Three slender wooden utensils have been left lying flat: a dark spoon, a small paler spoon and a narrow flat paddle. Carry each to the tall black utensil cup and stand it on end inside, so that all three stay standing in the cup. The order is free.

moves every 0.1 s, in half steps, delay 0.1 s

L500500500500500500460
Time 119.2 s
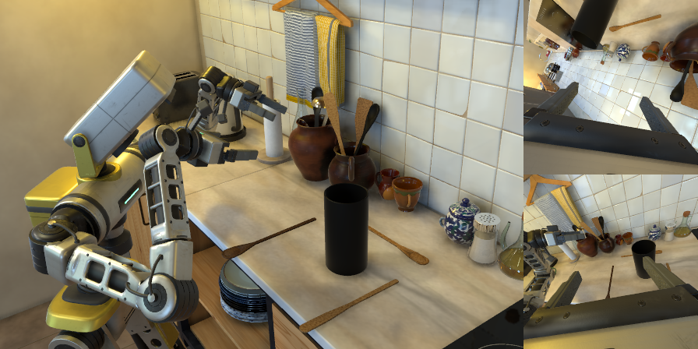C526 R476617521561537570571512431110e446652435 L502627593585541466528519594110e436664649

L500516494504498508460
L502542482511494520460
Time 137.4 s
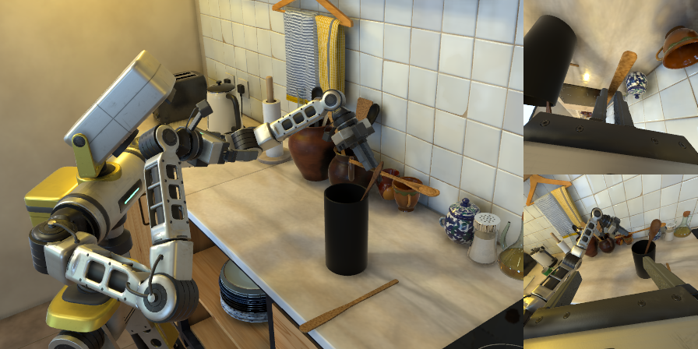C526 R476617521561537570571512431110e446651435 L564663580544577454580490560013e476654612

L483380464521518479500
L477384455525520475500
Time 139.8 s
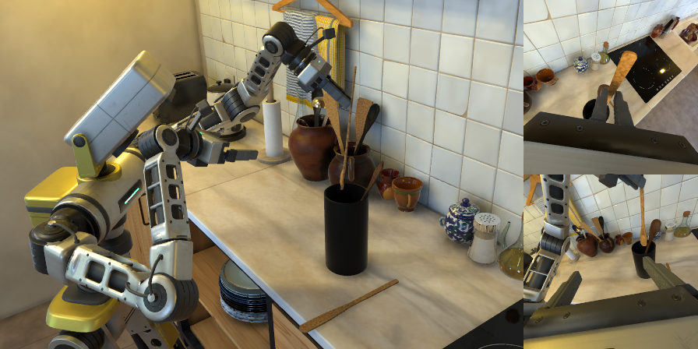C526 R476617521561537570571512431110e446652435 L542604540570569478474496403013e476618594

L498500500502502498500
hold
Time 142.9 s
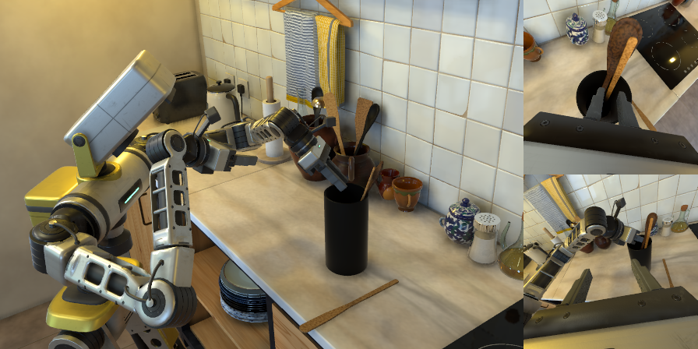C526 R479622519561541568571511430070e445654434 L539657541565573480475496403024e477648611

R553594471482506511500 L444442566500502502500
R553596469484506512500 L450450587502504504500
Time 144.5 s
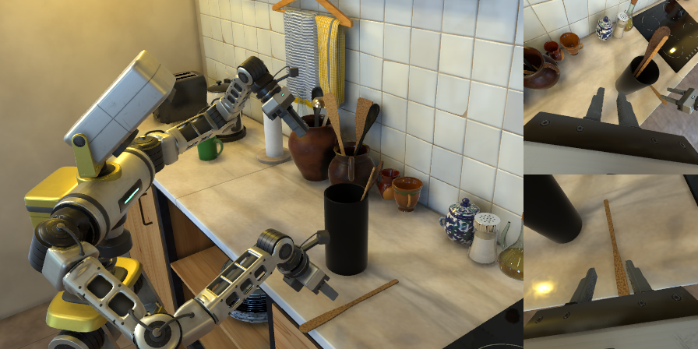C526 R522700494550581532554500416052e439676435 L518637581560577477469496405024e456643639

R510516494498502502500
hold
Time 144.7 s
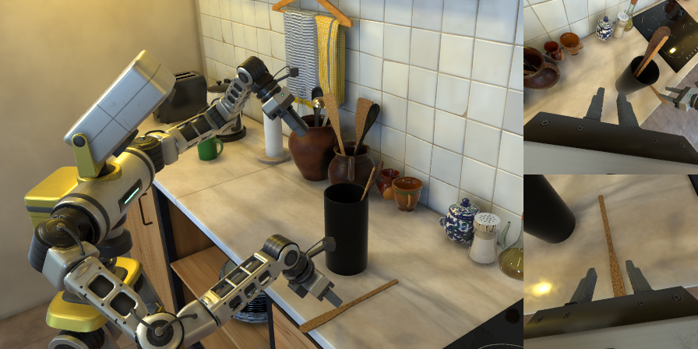C526 R524705493549582531553500415052e439677436 L518637581560577477469496405024e456643639

R500498500
hold
R500502500
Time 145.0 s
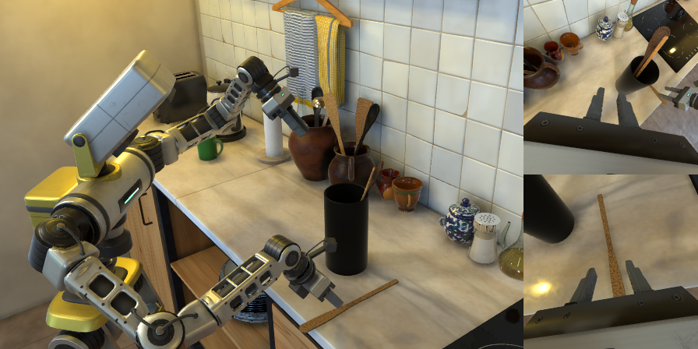C526 R524705493548582531553500415052e440676436 L518637581560577477469496405024e456643639

R500516500
R500532498
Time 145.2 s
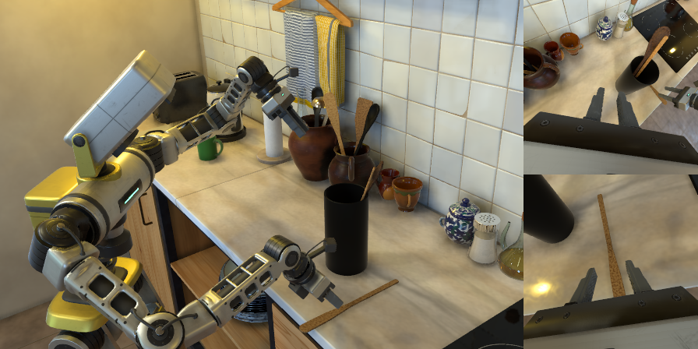C526 R524705493549582531553500415052e440677436 L518637581560577477469496405024e456643639

R500542498
R500544498
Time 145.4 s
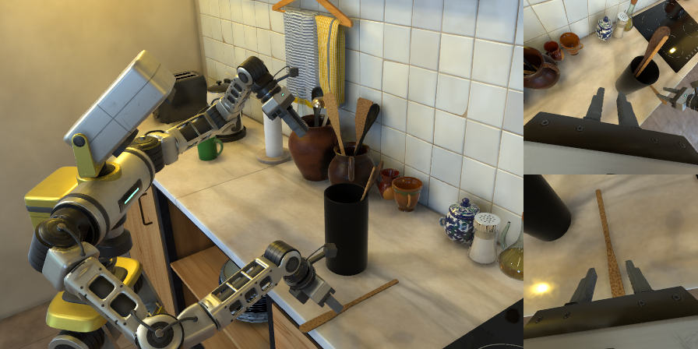C526 R524708493548582531553500415052e439678437 L518637581560577477469496405024e456643639

R500534498
R500524498
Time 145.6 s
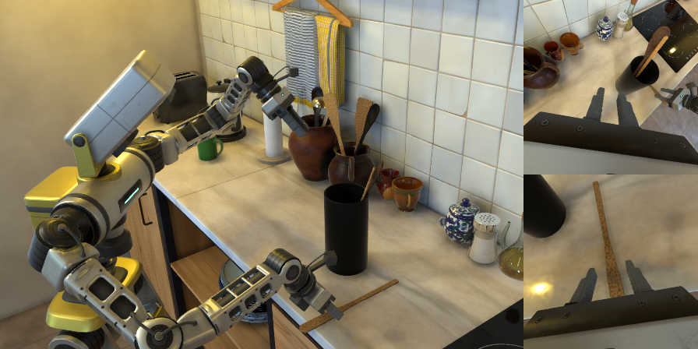C526 R524713492548582531553500415052e438680437 L518637581560577477469496405024e456643639

R500512498
R500504500
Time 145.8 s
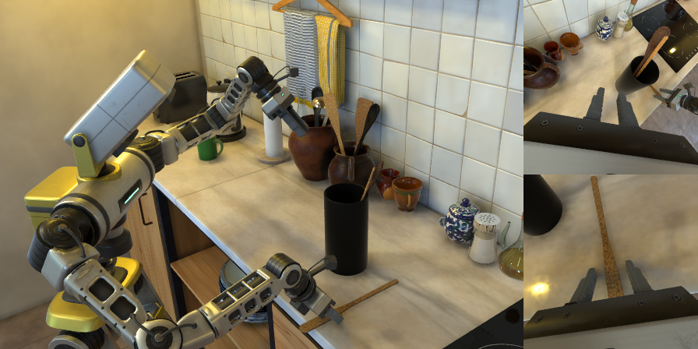C526 R524716492549582531553500415052e437681437 L518637581560577477469496405024e456643639

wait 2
R500504500500500500460
R500504500500500500460
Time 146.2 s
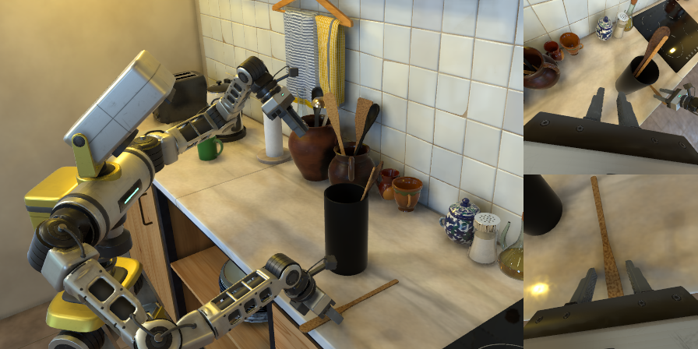C526 R524716492549582530553500415052e437681437 L518637581560577477469496405024e456643639

R500504500500500502460
hold
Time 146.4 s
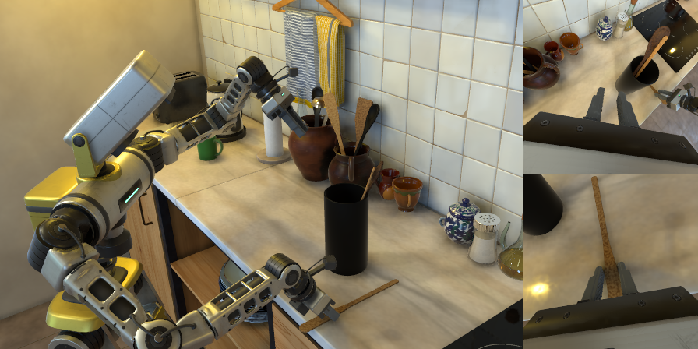C526 R524716492549582531553500415023e437681437 L518637581560577477469496405024e456643639

hold
R500504500500500500500
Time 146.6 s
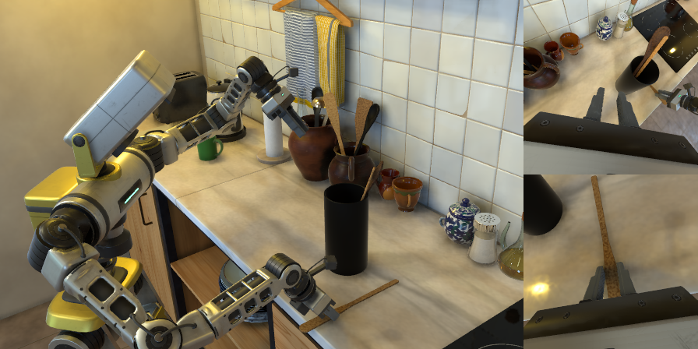C526 R524716492549582530553500415023e437681437 L518637581560577477469496405024e456643639

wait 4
R494478492498498500500
R491450482
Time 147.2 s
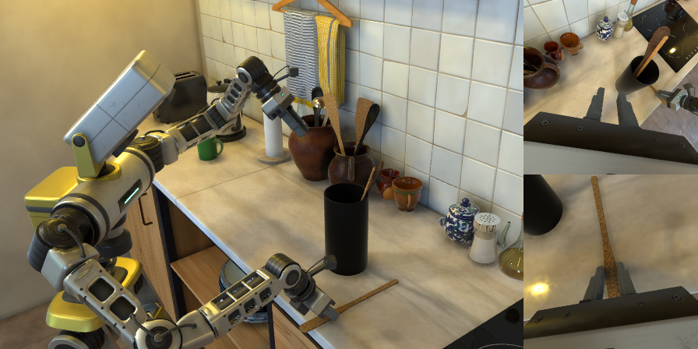C526 R524716492549582530553500415023e437681437 L518637581560577477469496405024e456643639

R487418472498496500500
R481400469496492500500
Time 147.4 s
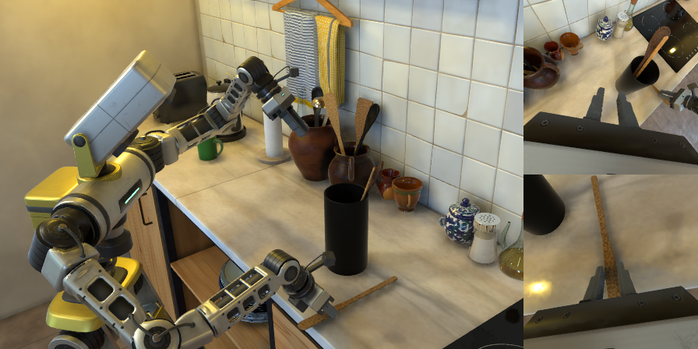C526 R523711490549582530554499416023e437679435 L518637581560577477469496405024e456643639

R481386467494488498500
R481382467492486496500
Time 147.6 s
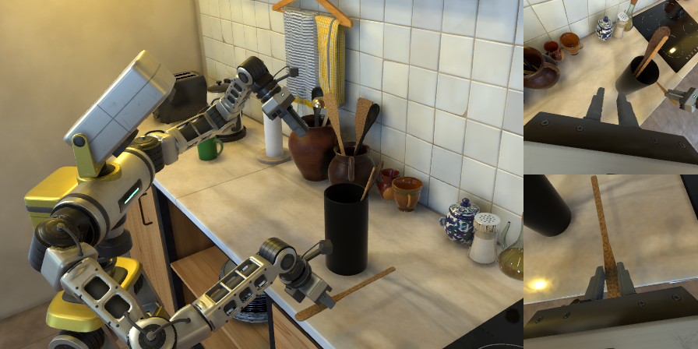C526 R521700487548582530556498417023e437674431 L518637581560577477469496405024e456643639

R483376472488482492500e508446484
R485376476486478490500
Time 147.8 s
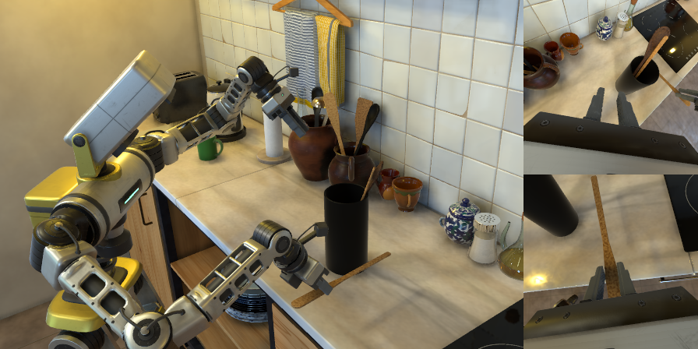C526 R519687483548583530560495420023e438668428 L518637581560577477469496405024e456643639

R489376482484474488500
R490374486482470486500
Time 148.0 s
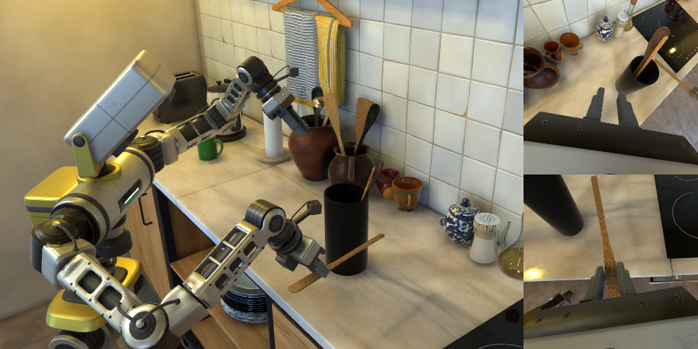C526 R517673481549582530566488426023e439662427 L518637581560577477469496405024e456643639

R494374494479464481500
R496374500475458477500
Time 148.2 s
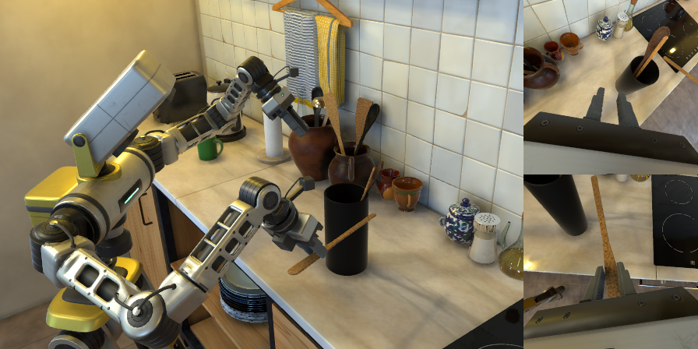C526 R516659479550581530573479435023e440654427 L518637581560577477469496405024e456643639

R500376506471454473500
R504382512467452471500
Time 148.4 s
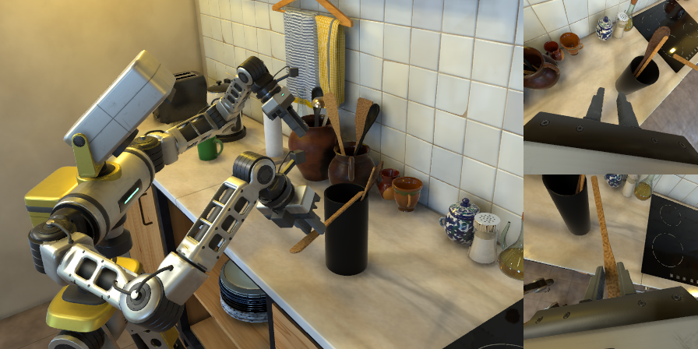C526 R516645479551580530580467450023e442646428 L518637581560577477469496405024e456643639

R507396522465450469500
R509410528465452469500
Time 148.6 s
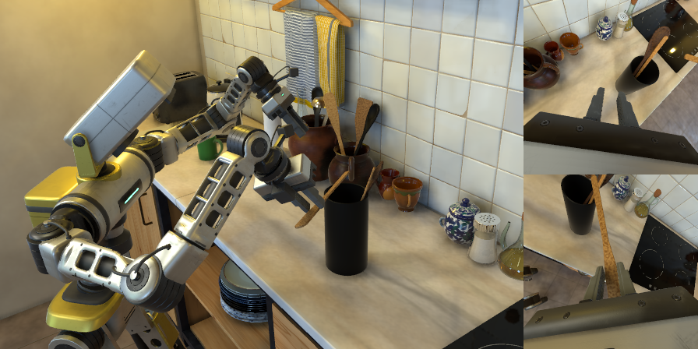C526 R516635479554579530583457465023e443637431 L518637581560577477469496405024e456643639

R511424534465452469500
R513436540465454469500
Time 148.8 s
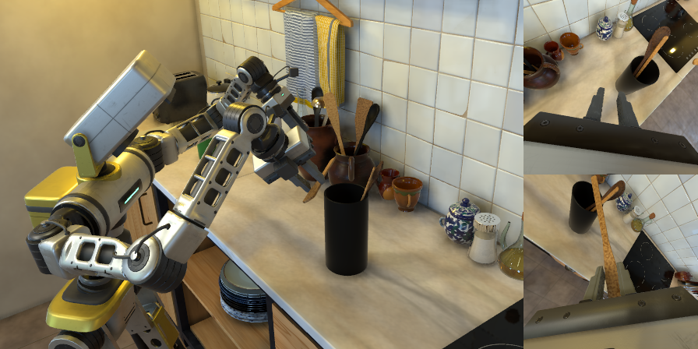C526 R517624482557576530582444488023e444631434 L518637581560577477469496405024e456643639

R515448548463456469500
R515458552463456469500
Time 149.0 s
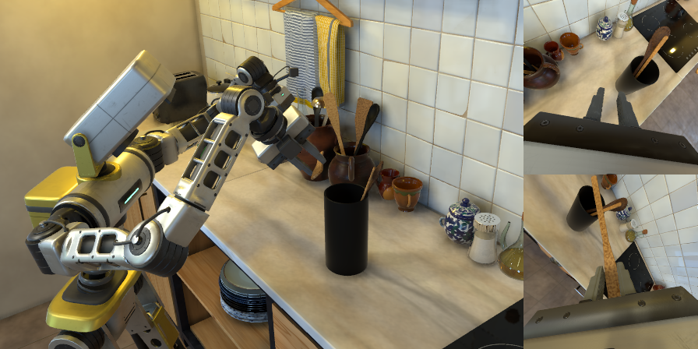C526 R518615487561573531573433516023e445626438 L518637581560577477469496405024e456643639

R514466556463456469500
R516472556463458471500
